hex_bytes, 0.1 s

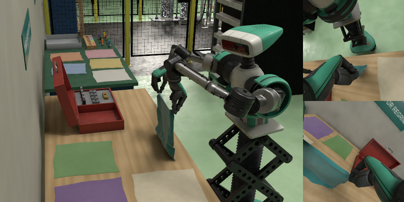R 53 691 1666, -6 100 -1, -96 -6 -26, 0, tips 15 38 125, 17 50 125, 6 48 125, -10 43 56, -22 42 51. L 117 693 1443, -32 89 -32, -64 -45 -63, 0, tips 15 -44 124, 24 -49 125, 6 -47 126, -10 -43 56, -22 -42 51. Base. Camera 951, 1 41 91, 100 -2 0

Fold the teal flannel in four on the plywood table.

801851868800800800FFF8008008008008008008008008008008008008008008007D481A87C800800800FFF800800800800800800800800800800800800800800800800800800
